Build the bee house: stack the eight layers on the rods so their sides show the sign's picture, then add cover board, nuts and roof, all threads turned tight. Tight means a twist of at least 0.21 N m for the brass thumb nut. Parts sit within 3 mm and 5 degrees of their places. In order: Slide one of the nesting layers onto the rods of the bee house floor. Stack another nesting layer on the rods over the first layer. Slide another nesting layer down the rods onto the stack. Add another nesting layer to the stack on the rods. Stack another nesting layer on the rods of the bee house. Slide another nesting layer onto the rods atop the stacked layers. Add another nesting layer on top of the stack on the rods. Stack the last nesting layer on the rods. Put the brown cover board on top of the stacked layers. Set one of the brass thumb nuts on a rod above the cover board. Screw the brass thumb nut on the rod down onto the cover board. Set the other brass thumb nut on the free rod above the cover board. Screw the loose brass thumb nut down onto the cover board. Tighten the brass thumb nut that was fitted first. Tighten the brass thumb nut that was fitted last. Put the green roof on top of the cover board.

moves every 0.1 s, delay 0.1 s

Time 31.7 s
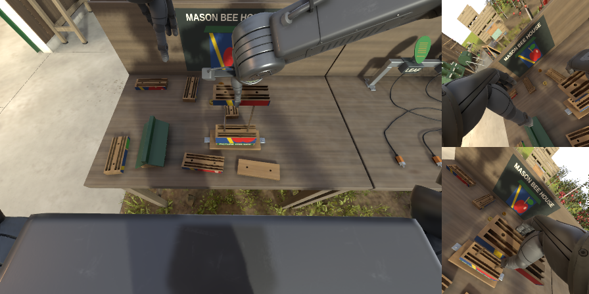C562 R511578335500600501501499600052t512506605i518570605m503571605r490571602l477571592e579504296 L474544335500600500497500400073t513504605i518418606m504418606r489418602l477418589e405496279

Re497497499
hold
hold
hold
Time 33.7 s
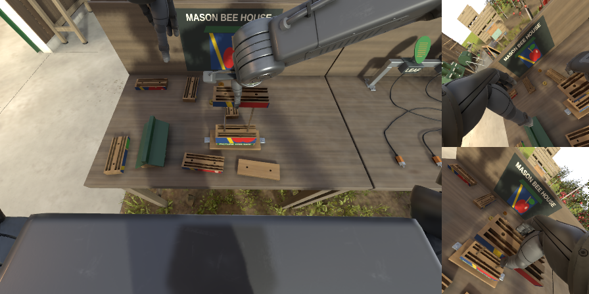C562 R511579335500600500500500600052t514506605i517570605m504570605r490570602l477569591e579504297 L475544335500600500497500400073t513504605i518418606m504418606r489418602l477418589e405496279

R501505499
hold
Rt498532494
hold
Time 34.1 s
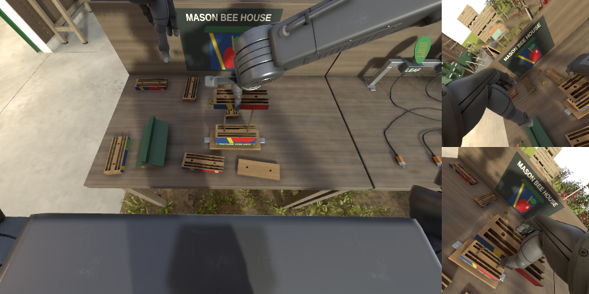C562 R511582335500600500498500600052t514505605i517570605m504570605r490570602l477569591e579505297 L475544335500600500497500400073t513504605i518418606m504418606r489418602l477418589e405496279

hold
R500505499
R500512499
R500526499
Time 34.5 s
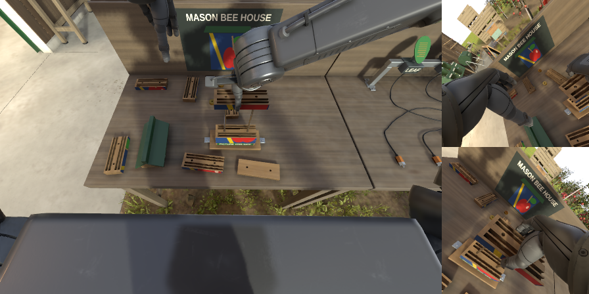C561 R511582335500600500498500600052t513505605i517570605m504570605r490570602l477570591e579505298 L475544335500600500497500400073t513504605i518418606m504418606r489418602l477418589e405496279

R500538499
R500550498e489528520
R501557498e487534522
R500559498e486537522
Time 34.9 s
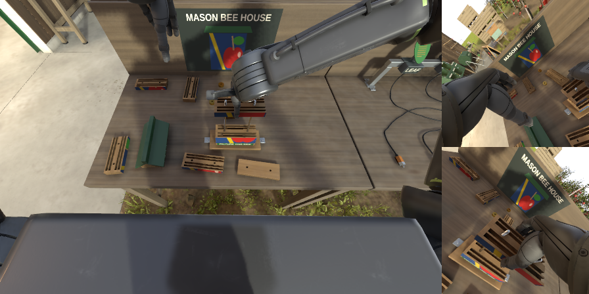C561 R511590335500600500498500600052t513505605i517570605m504570605r490570602l477570591e577511302 L475544335500600500497500400073t513504605i518418606m504418606r489418602l477418589e405496279

R500558498e487539520
R500551498e489535516
R501542498
R501530498
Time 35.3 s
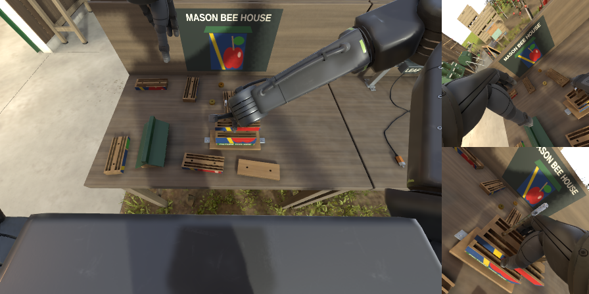C562 R511610335500600500498500600052t513505605i517570605m504570605r490570602l477570591e573522308 L475544335500600500497500400073t513504605i518418606m504418606r489418602l477418589e405496279

R501521498t499524497i500487499m500494499r500497500
R500512498t499508500i500496500m500498500r500499500l500499500
R500506499t500499500i500501500m500501500r500501500l500501500
Rt500499500i500501500m500501500l500502500
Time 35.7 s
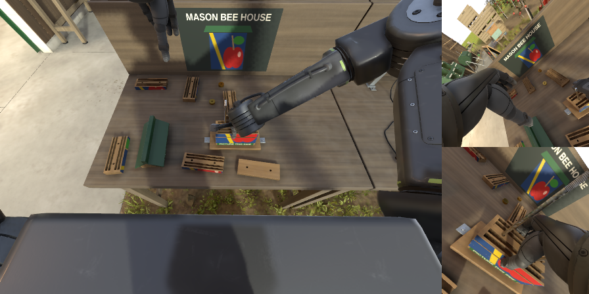C562 R511618335500600500498500600053t513505605i517571605m503571605r490571602l477570591e572528310 L475544335500600500497500400073t513504605i518418606m504418606r489418602l477418589e405496279

Rt500499500i500502500m500502500r500502500
Rt500498500i500502500m500503500r500503500l500503500
Rt500495500i500507500m500506500r500507500l500506499
Rt500492500i500510500m500509500r500510500l500511497
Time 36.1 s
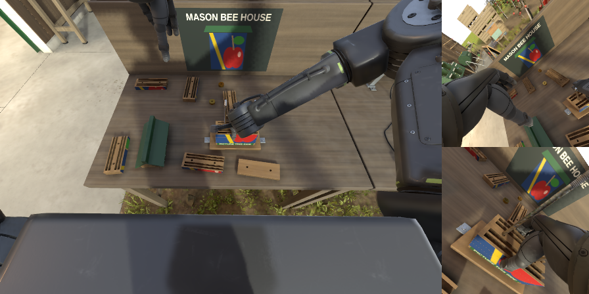C561 R511619335500600500498500600059t513502605i517573605m503574605r490573602l477573591e572529311 L475544335500600500497500400073t513504605i518418606m504418606r489418602l477418589e405496279

Rt500495500i500508500l500508498
hold
Rl500501499
hold
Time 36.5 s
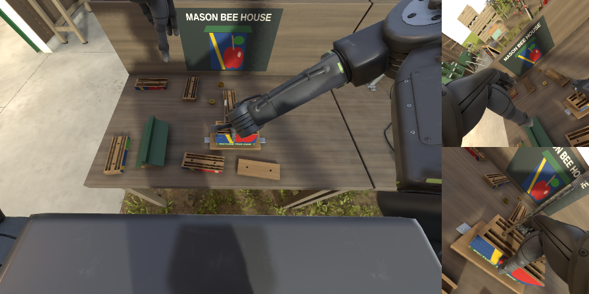C562 R511619335500600500498500600073t513496605i517582605m503581605r489582602l477582589e572529311 L475544335500600500497500400073t513504605i518418606m504418606r489418602l477418589e405496279

hold
Rl499502499
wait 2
R500499499
R500494499
R500488499
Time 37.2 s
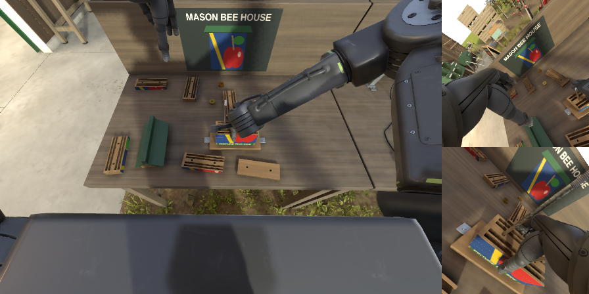C562 R511619335500600500498500600073t513496605i517583605m503582605r489582602l477580590e572529311 L475544335500600500497500400073t513504605i518418606m504418606r489418602l477418589e405496279

R501475499
R501462499e506472490
R501448499e509460484
R500438499
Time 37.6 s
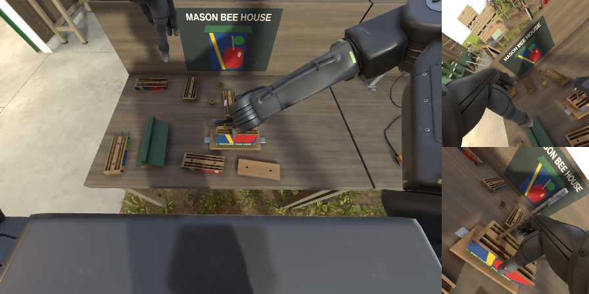C562 R511611335500600500498500600073t513496605i517583605m503582605r489582602l477580590e573525309 L475544335500600500497500400073t513504605i518418606m504418606r489418602l477418589e405496279

R500431499
R500428499500499499500
R504427499500497499500e518460469
R508428500500494500500e524465467 L501500499
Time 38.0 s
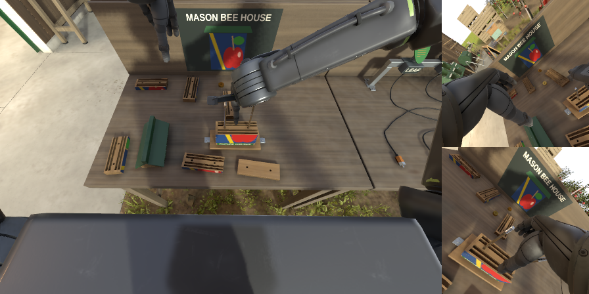C561 R511593335500600500498500600073t513496605i517583605m503582605r489582602l477580590e577511302 L475544335500600500497500400073t513504605i518418606m504418606r489418602l477418589e405496279

R519431502500487500500e538476462 L502504498
R529435505500480500500e551489460 L505510496
R538438507500474500500e557501459 L509521494
R542439509500471500500 L514532492500501500500
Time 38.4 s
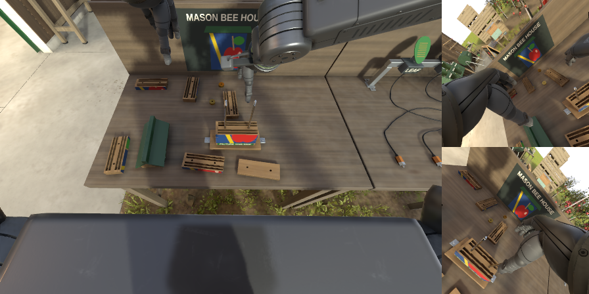C561 R517570336500600500484500599073t513496605i517583605m503582605r489582602l477580590e588502291 L475546335500600500497500400073t513504605i518418606m504418606r489418602l477418589e405496279

R543440509500470500500 L519546489500502500500
R542441509500470500500 L521556487e519506523
R538445508500473500500 L521563484500502500500e523508527
R533452506501476500500 L520565482500503500500e526511530
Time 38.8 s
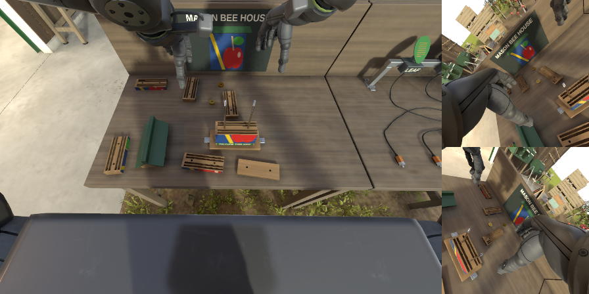C561 R530551339500600500455500589073t513496605i517583605m503582605r489582602l477580590e603506280 L481560332500600500496500400073t513504605i518418606m504418606r489418602l477418589e408497284

R525464504501481500500 L518566480e526516532
R518475503501486500500 L516567478500503499500e527521534
R510485501 L512568477e527527535
L509568475500503499500e527533536
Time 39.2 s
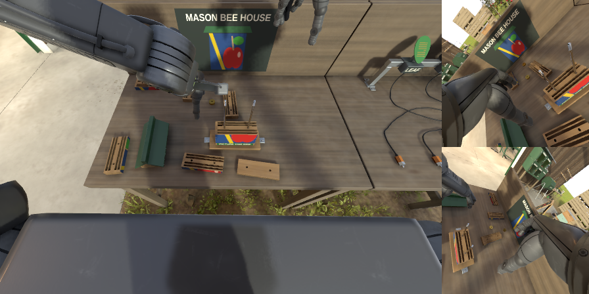C561 R538540341500600500438499578073t513496605i517583605m503582605r489582602l477580590e609510276 L486581327499600500493500400073t513504605i518418606m504418606r489418602l477418589e416501294

L506568474e526539535
L503567472500503500500e525544534
L500566471e522550532
L498564471500503499500e521553527
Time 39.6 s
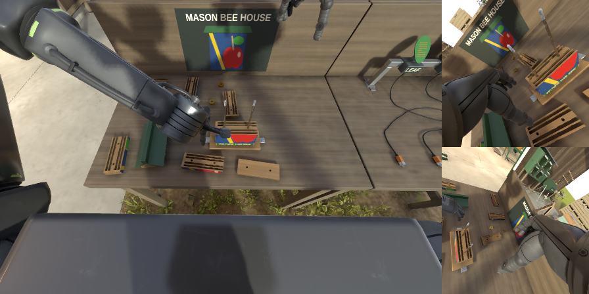C561 R539539341500600501436499577073t513496605i517583605m503582605r489582602l477580590e609510275 L488599320499600500491500400073t513504605i518418606m504418606r489418602l477418589e425512304

L496559473e517552522
L495552475500502499500e515548517
L496539481
L497527486
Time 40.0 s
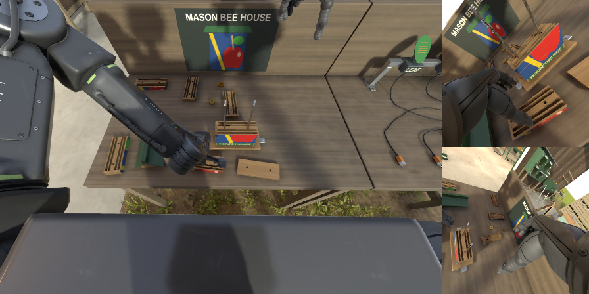C562 R539539341500600501436499577073t513496605i517583605m503582605r489582602l477580590e609510275 L487620311500600500488500401073t513504605i518418606m504418606r489418602l477418589e431528312

L498516491
hold
hold
hold
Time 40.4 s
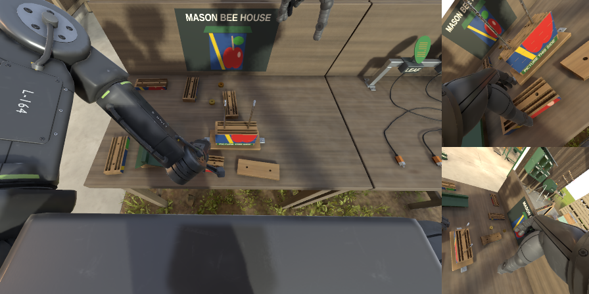C562 R538539341500600501436499577073t513496605i517583605m503582605r489582602l477580590e609510275 L487626309500600500488500401073t513504605i518418606m504418606r489418602l477418589e433535314

hold
hold
hold
L499499500
R498500499
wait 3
L499500499
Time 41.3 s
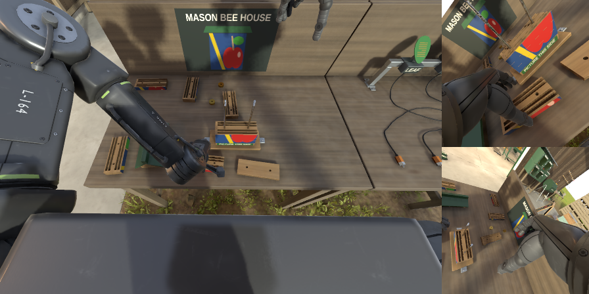C561 R538539341500600501436499577073t513496605i517583605m503582605r489582602l477580590e609510276 L487626309500600500488500401073t513504605i518418606m504418606r489418602l477418589e433535314

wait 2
L499504499
L499510499
L499519499500501500500
L499526499e505522503
R499499499 L499527499e507521503
